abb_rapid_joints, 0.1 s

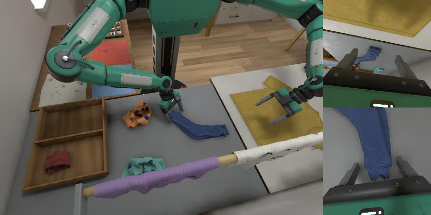R joints 80 39 -122 124 -155 53 -101, 474 -99 18, 44 28 -85, 55 -84 0, 91. L joints 77 59 -93 90 -62 60 -71, 607 285 119, 0 -59 -81, 100 1 -1, 93. Torso joints 652. Base. Camera 826 -283 719, -50 15 -85, 24 97 3
T_ROB_R: MoveAbsJ [80.0,39.1,-121.8,123.8,-155.2,53.4,-100.5], vmax, fine, tool0;
T_ROB_R: g_MoveTo 90.8;
T_ROB_L: MoveAbsJ [77.3,58.7,-93.1,89.9,-61.5,59.9,-71.0], vmax, fine, tool0;
T_ROB_L: g_MoveTo 92.9;
Set_torso [651.9];
Set_base [0.0,0.0,0.0];

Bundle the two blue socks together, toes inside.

T_ROB_R: MoveAbsJ [78.5,39.7,-120.3,123.6,-155.4,53.8,-101.8], vmax, fine, tool0;
T_ROB_L: MoveAbsJ [77.3,58.6,-93.1,89.8,-61.5,60.0,-71.0], vmax, fine, tool0;
